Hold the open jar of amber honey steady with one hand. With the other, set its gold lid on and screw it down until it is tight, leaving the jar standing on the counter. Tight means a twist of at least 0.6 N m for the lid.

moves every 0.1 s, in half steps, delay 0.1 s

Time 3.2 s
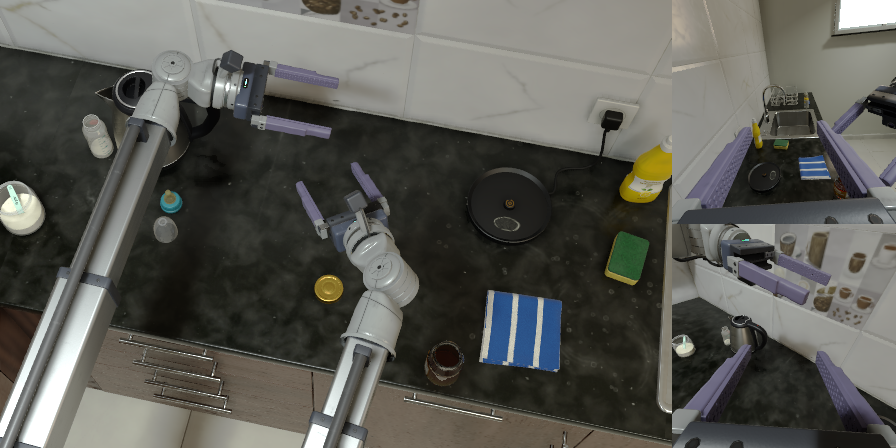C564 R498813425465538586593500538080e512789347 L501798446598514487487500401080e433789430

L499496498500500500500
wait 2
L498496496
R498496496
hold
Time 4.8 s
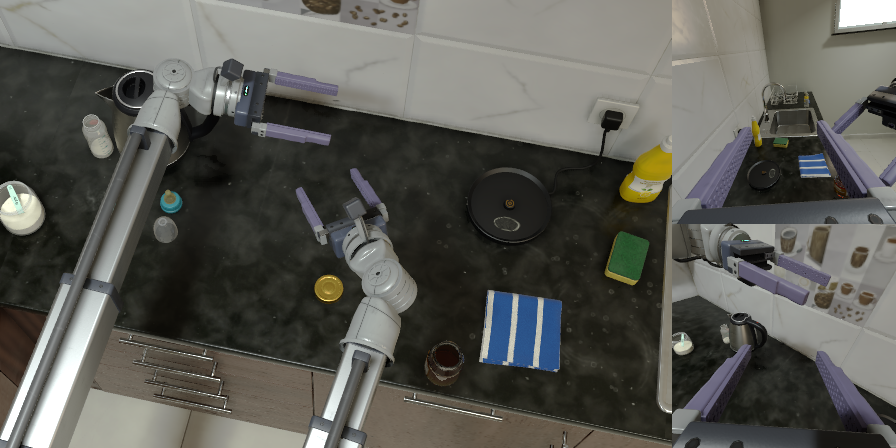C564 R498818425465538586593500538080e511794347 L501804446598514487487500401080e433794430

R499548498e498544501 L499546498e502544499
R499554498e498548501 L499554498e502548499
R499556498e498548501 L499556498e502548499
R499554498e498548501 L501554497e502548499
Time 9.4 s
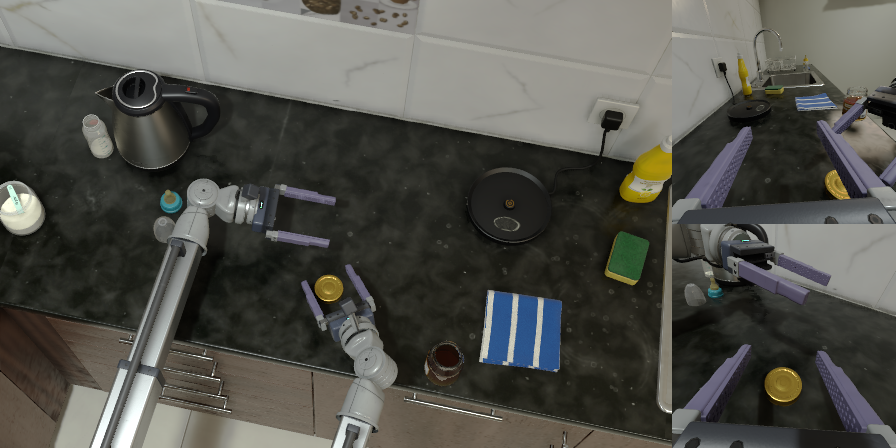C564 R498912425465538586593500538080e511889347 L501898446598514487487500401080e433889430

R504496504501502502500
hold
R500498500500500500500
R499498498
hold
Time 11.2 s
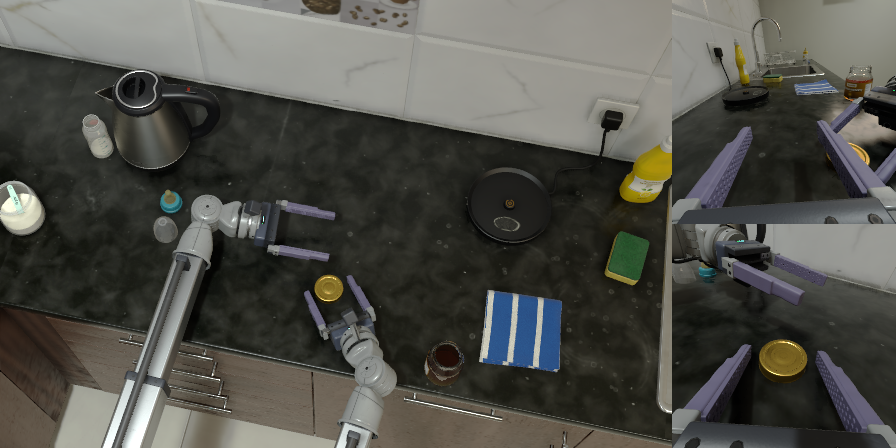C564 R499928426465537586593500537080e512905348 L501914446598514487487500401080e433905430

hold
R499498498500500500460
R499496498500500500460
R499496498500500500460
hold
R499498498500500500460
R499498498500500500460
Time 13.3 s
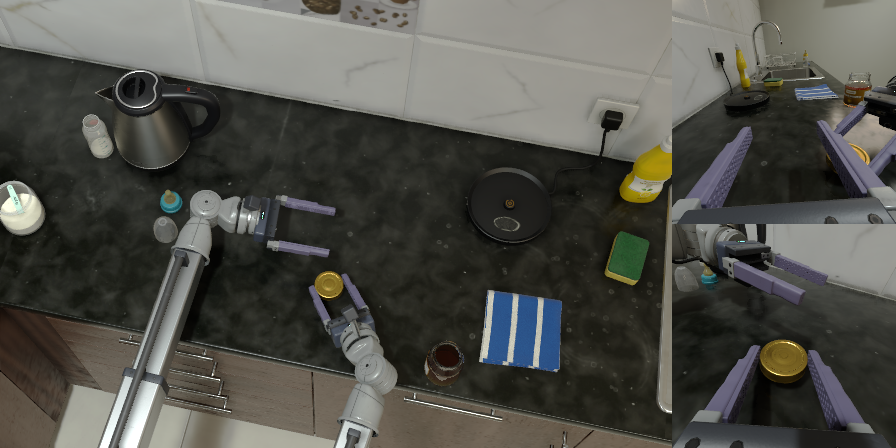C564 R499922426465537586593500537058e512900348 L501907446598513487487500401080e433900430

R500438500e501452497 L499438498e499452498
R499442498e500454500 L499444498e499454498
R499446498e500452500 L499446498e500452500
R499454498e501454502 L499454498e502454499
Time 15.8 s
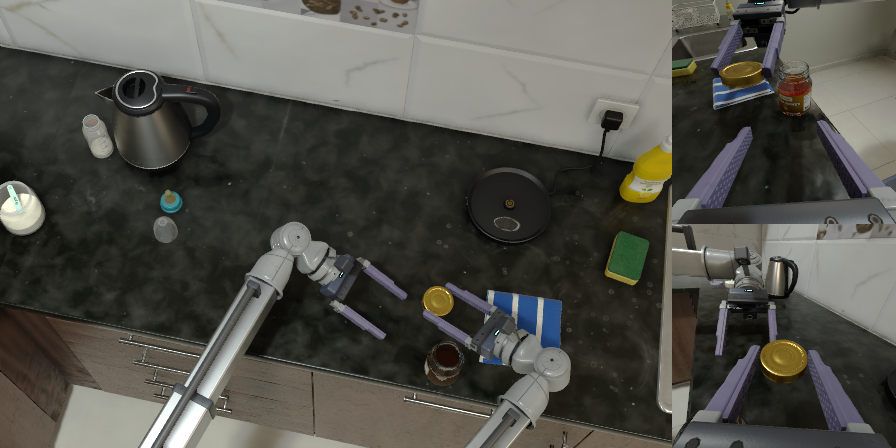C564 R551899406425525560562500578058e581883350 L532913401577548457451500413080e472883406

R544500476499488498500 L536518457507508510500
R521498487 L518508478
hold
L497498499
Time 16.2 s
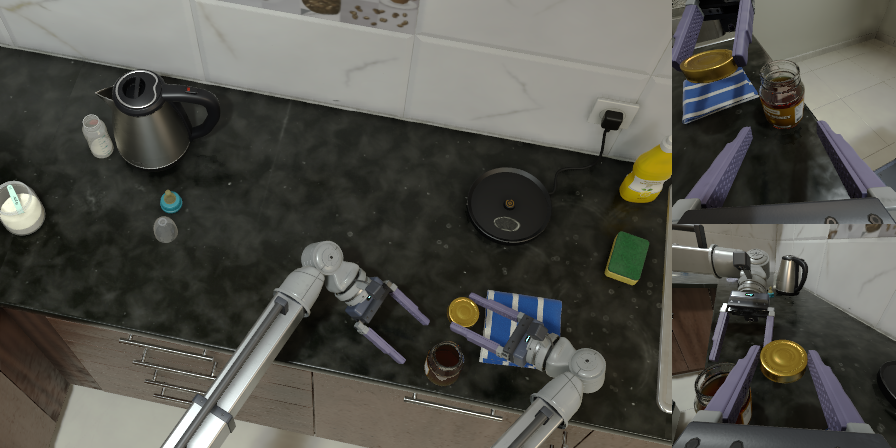C564 R561900402420526554556500583058e593883351 L541917392570555455446500416080e483883399

hold
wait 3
R496496500
hold
hold
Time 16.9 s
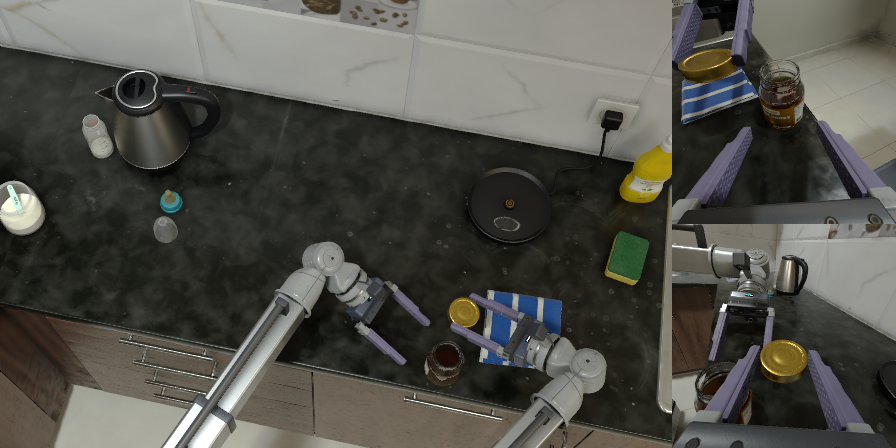C564 R560900402420526554556500583058e592883351 L541918392570555455446500416080e483883399

hold
R497498499 L505502493501500502500
L518506486504500503500
L535512476505500506500
L545516468506500508500
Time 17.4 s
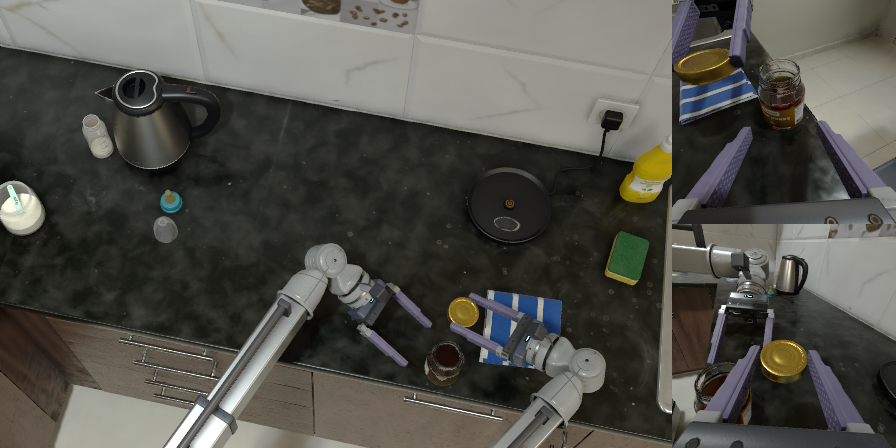C564 R560900402420527554556500583058e592883351 L542918391570556456446500416080e485883398

L547518465505500511500
L545516466505500509500
L537512472505500506500
L529508481504500504500
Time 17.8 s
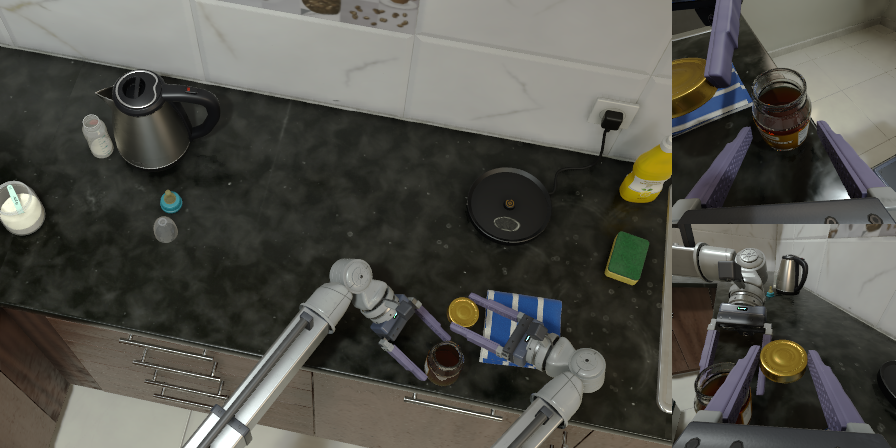C564 R560900402420527554556500583058e592883351 L552922385566562458446500416080e495883391

L515504490
L504500496501500502500
hold
R497496499
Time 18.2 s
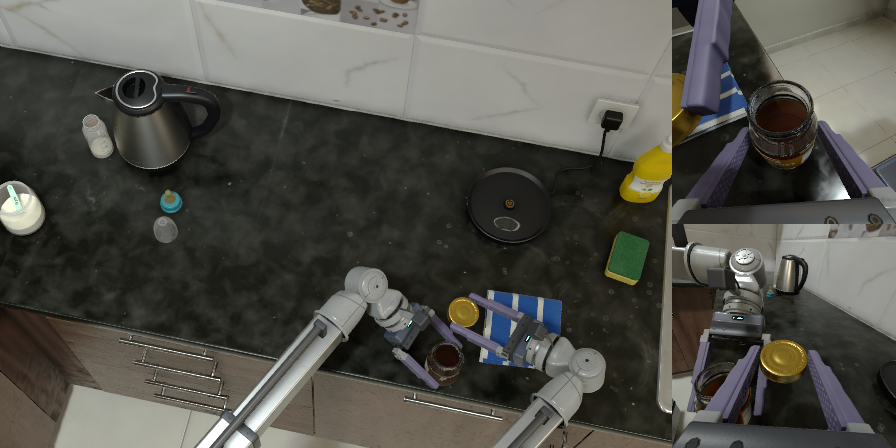C564 R560900402420527554556500583058e592883351 L556924382564565459446500416080e500883388

hold
L497496499500500500460
L497496499500500500460
L497496499500500500460
hold
L497496499500500500460
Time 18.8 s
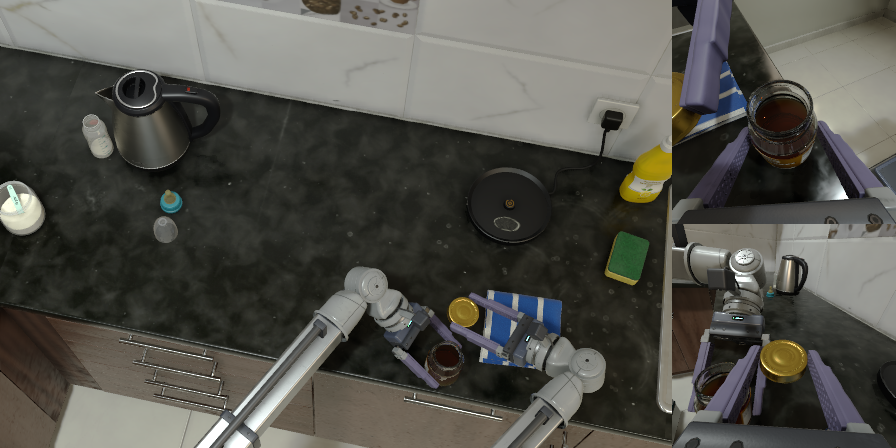C564 R560900402420526554556500583058e592883351 L556924382564565459446500416069e500883388

L497496499500500500460
L497496499500500500490
L497496499500500500490
L497496499500500500490
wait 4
R494496488500496500500
R486496473500490500500
R480498456500484500500
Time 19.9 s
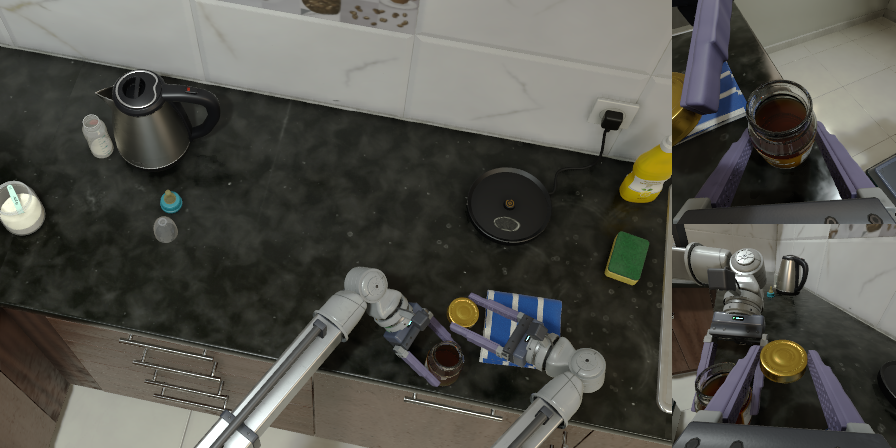C564 R560900401419526552554500584058e592883350 L556924382564565459446500416069e500883388

R475500446499482498500
R473504438498480496500
R474508439497480495500
R480510452497482495500
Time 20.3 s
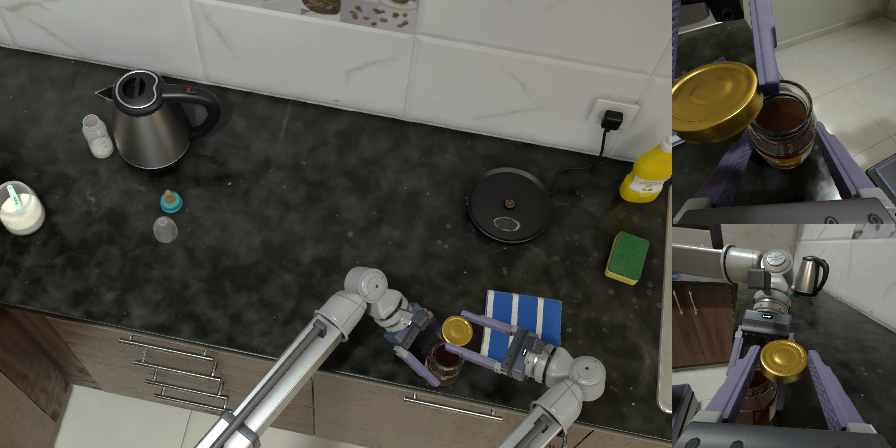C564 R556900391414527543545500589058e591883347 L556924382564565459446500416069e500883388

R487510466497488495500
R493506481497492495500
R495502491
hold
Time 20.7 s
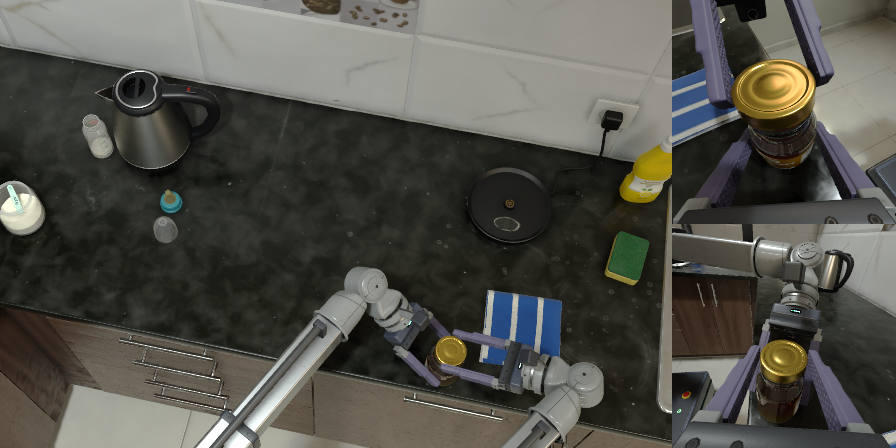C564 R554903384412531535536500593058e590883345 L556924382564565459446500416069e500883388

hold
hold
R496498500500502500500
R494498501
R494500501499502498500
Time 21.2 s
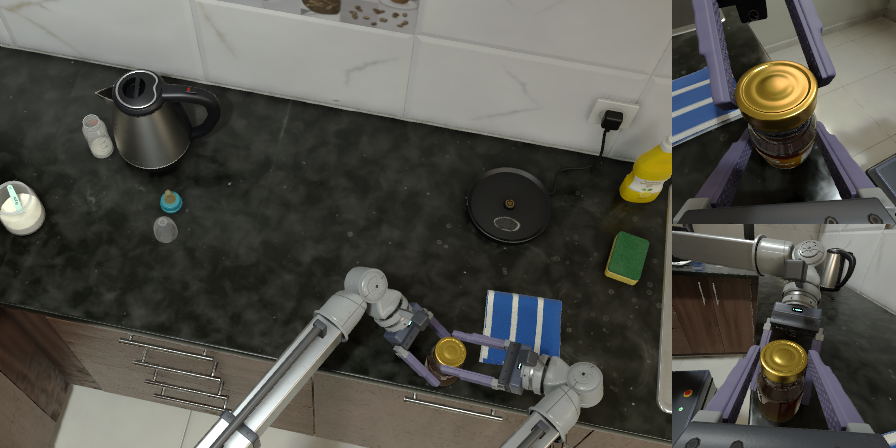C564 R553903384412532535537500593058e590883345 L556924382564565459446500416069e500883388

R496502500
R497504499498500496500
R497506499500500496500
R497506499500500496500
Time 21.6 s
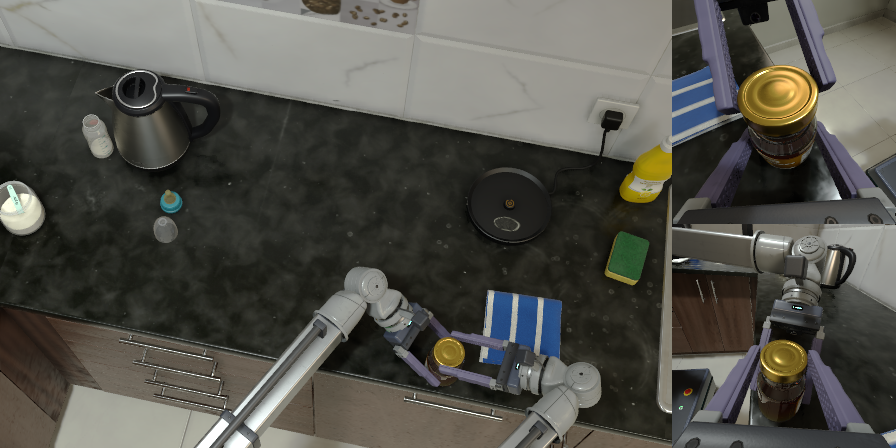C564 R553904384412534535537500593058e589883345 L556924382564565459446500416069e500883388

R497506499498500496500
R497506499498500496500
R497506499498500496500
hold
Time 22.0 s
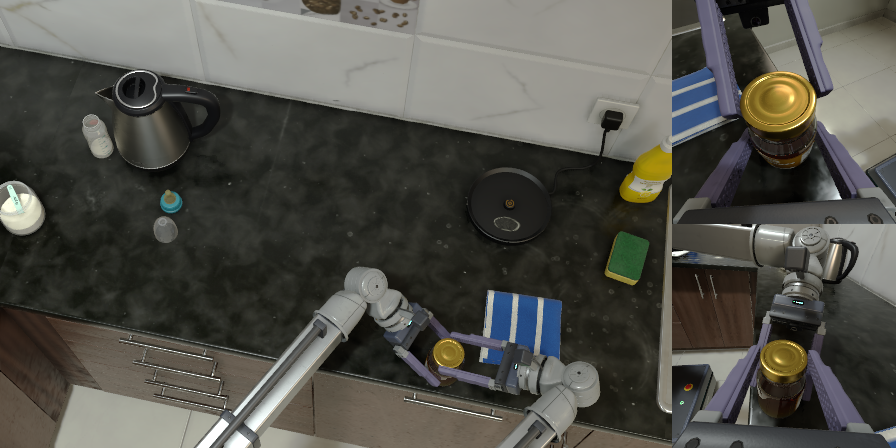C564 R553906384413536534537500593058e589883345 L556924382564565459446500416069e500883388

R497500499499500498500
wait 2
R497500499499510498500
R497500499499520498500
R498500501499530498500
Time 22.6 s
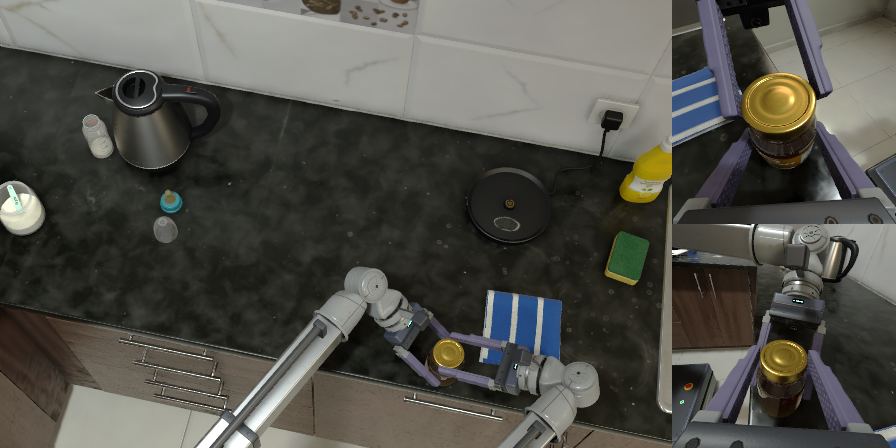C564 R553906384414537536539500592058e588883344 L556924382564565459446500416069e500883389

R498500501499536498500
R498500501499540498500
R498500501499540498500
R498498501499540498500
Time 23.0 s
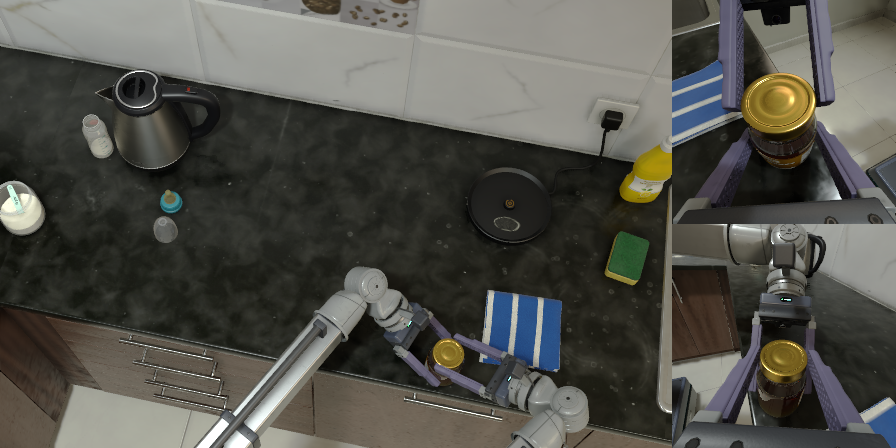C564 R553906384425537555559500581058e581883333 L556924382564565459446500416069e500883388

R498498501499540498500
R498500501499538498500
R498498501499540498500
R498498501499540498500
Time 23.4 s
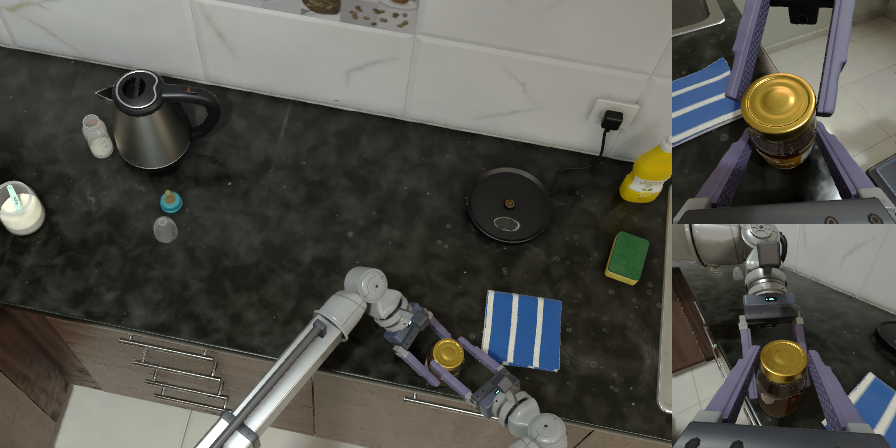C564 R553906384443537573579500562058e570883322 L556924382564565459446500416069e500883388

R497498499499540498500
R497498499499538498500
R499498498499538498500
R500500500500540500500
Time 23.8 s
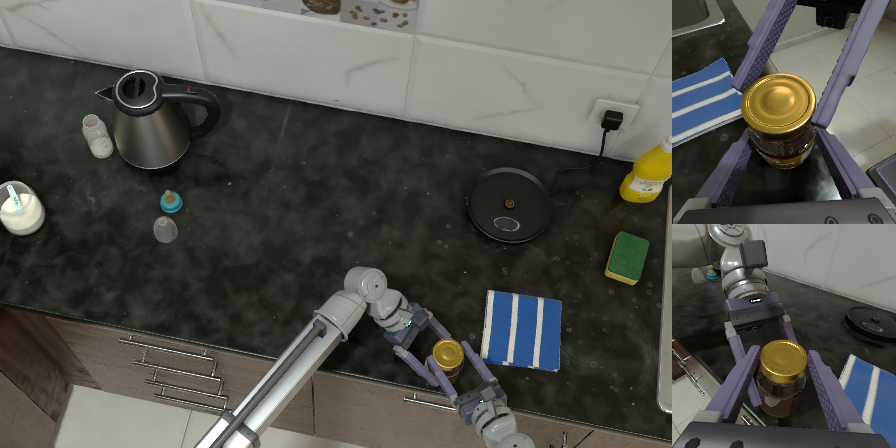C564 R554906385465537586593500538058e557883314 L556924382564565459446500416069e500883389

R498500501500540500500
R497498499499540498500
R499498498499538498500
R499498498500538500500
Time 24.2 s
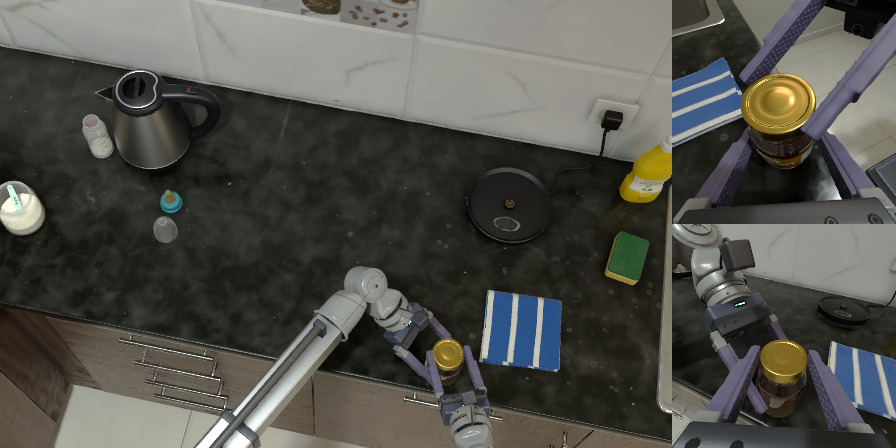C564 R554906385493537593600500507058e539883308 L556924382564565459446500416069e500883388

R499500498498538501500
R499500498500540500500
R499498498499538498500
R499500498499536498500
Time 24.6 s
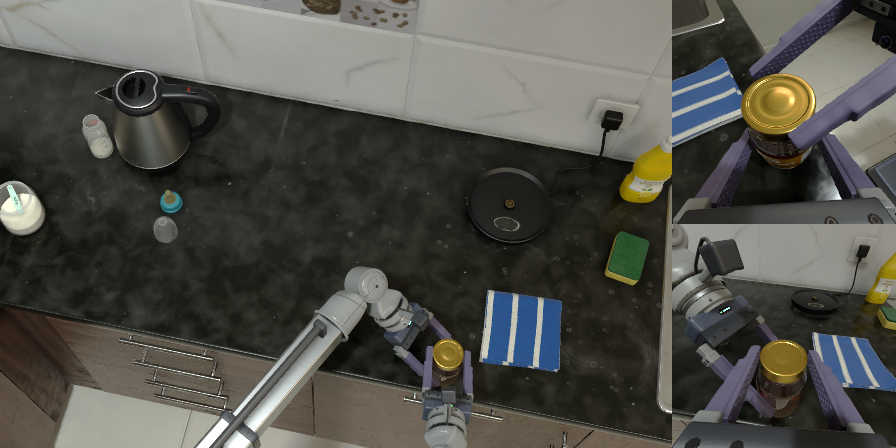C564 R554906385515537592599500483058e529883308 L556924382564565459446500416069e500883388

R499500498500534500500
R499498498500530500500
R497498499500522500500
hold
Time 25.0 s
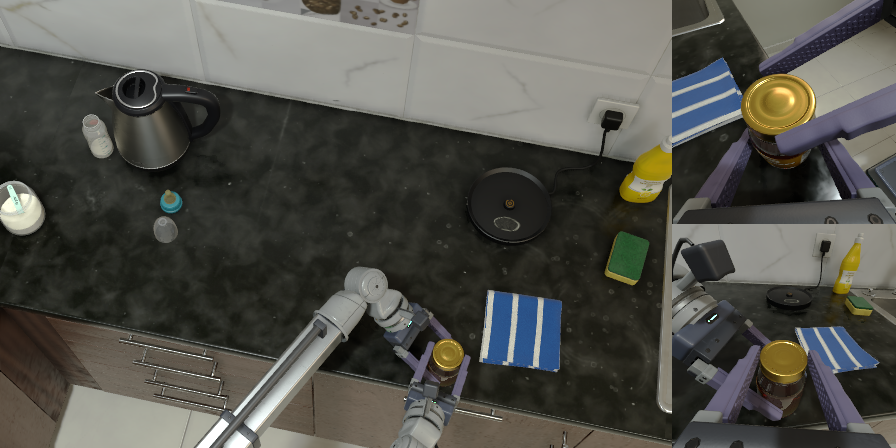C564 R555906385537537585592500460058e518883310 L556924382564565459446500416069e500883388

R496498497500504500500
hold
hold
hold
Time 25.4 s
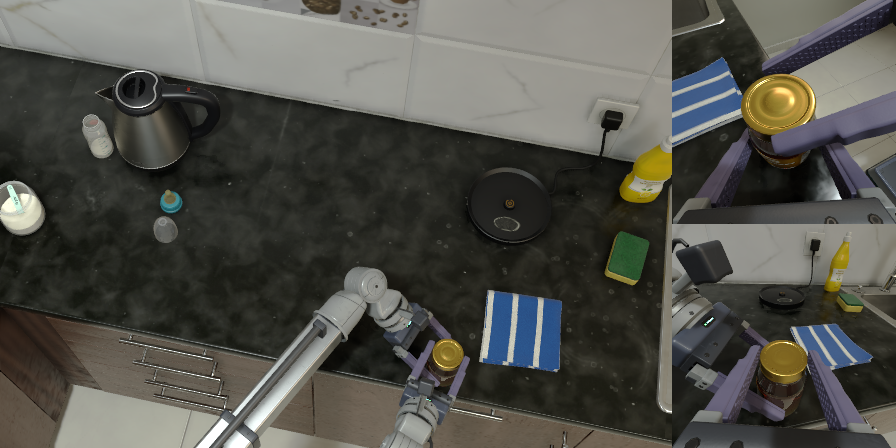C564 R555906384541537583590500456058e516883311 L556924382564565459446500416069e500883388

R497498499500500500512
hold
hold
hold
hold
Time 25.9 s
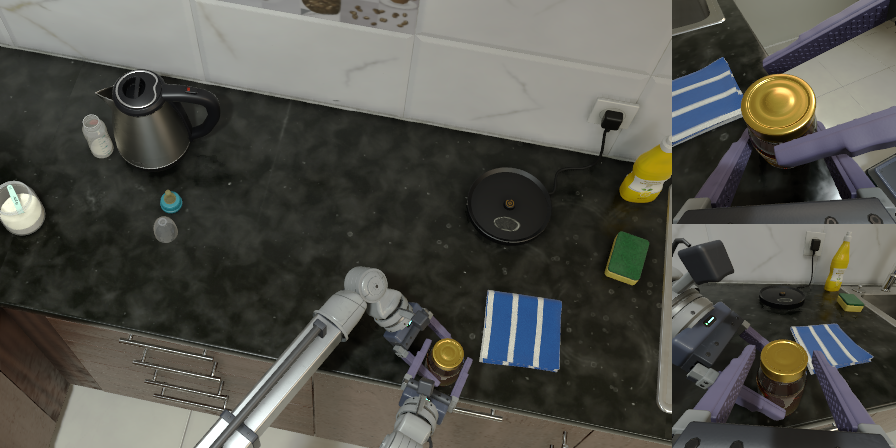C564 R555906384541537583590500456070e516883311 L556924382564565459446500416069e500883389

hold
R499498498500498500500
R497498499500492500500
R497498499500484500500
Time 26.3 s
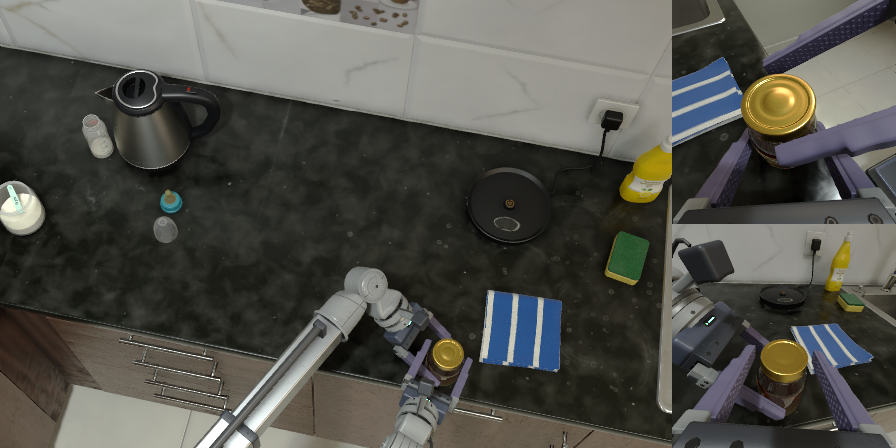C564 R555906384540537584590500457070e516883311 L556924382564565459446500416069e500883388

R498498501500474500500
R500498500500464500500
R498498501500454500500
R494496501500444500500
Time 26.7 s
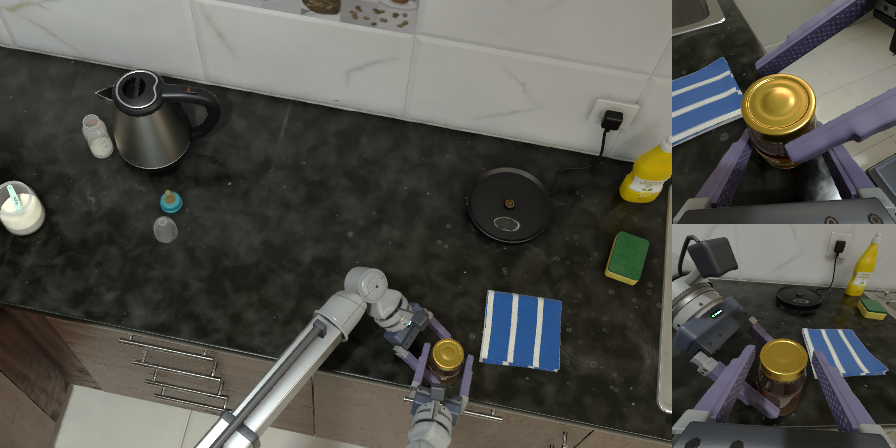C564 R555907384522538590597500476070e524883308 L556924382564565459446500416069e500883388

R494494501502436499500
R496494500502434499500
R496496500502432499500
R495498498500432500500
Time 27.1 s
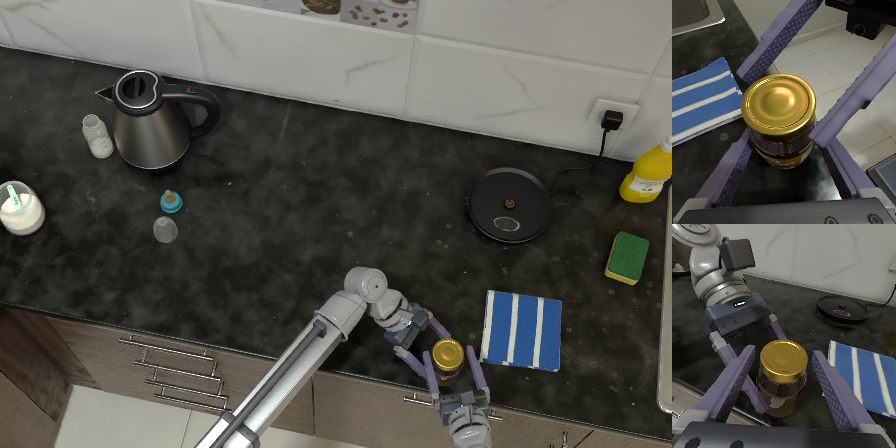C564 R554906385483537591598500519070e544883309 L556924382564565459446500416069e500883389

R495498498500432500500
R495498498500432500500
R495500498498432501500
R495500498498432501500
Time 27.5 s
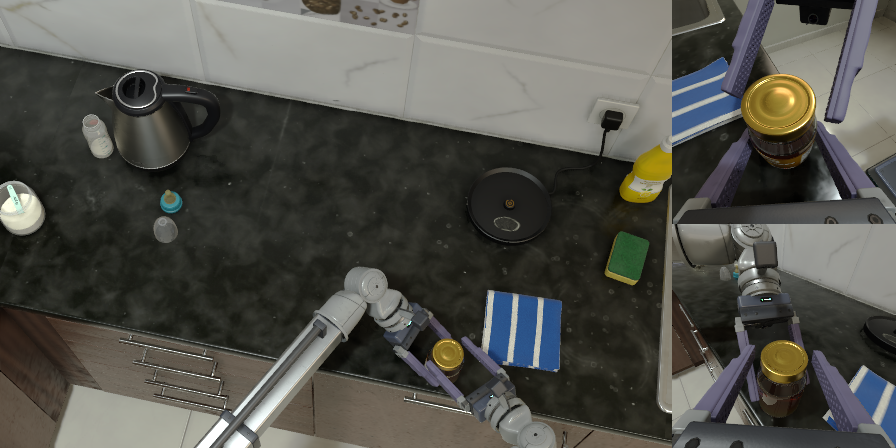C564 R553906384439537570575500566070e572883324 L556924382564565459446500416069e500883389

R495500498500434500500
R496498497500440500500
R497498499498452501500
R497498499498470501500
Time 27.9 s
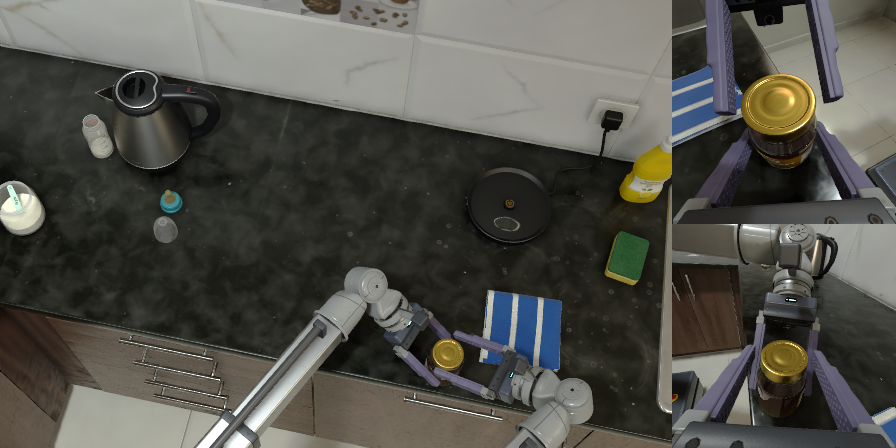C564 R553906384417537543546500589070e585883338 L556924382564565459446500416069e500883389

R497498499500486500500
hold
hold
R496498500500500500460
R497498499500500500460
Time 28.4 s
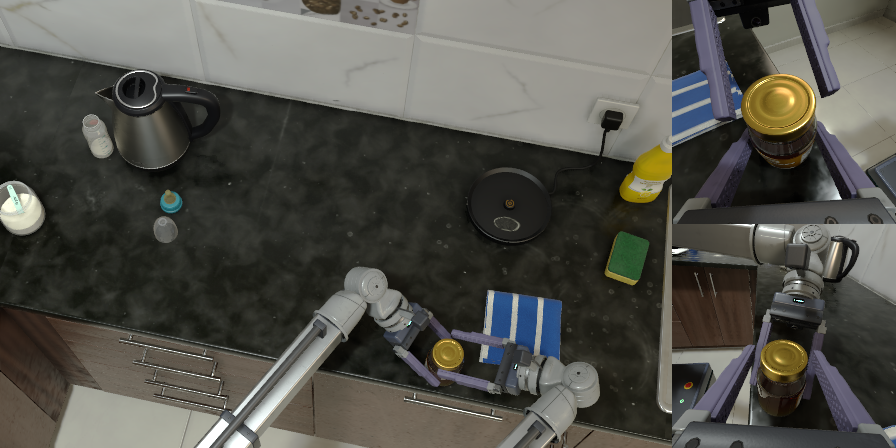C564 R553906384414537534537500593070e589883345 L556924382564565459446500416069e500883389

R497498499500500500460
hold
R498498501500500500460
R497498499500500500490
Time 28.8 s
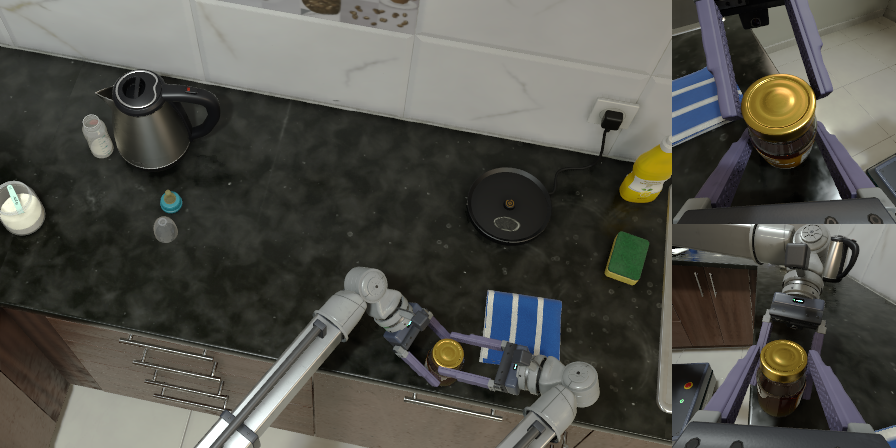C564 R553906384414537534537500593059e588883345 L556924382564565459446500416069e500883388

R497498499500502500490
R497498499500510500490
R498498501500520500500
R498498501500530500500
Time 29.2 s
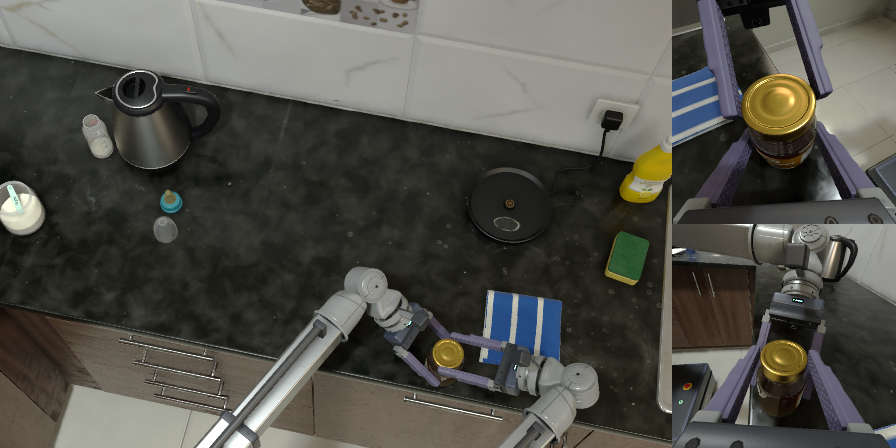C564 R553906384415537538541500591059e587883342 L556924382564565459446500416069e500883389

R498498501500536500500
R498498501500538500500
R498498501500538500500
R498498501500538500500
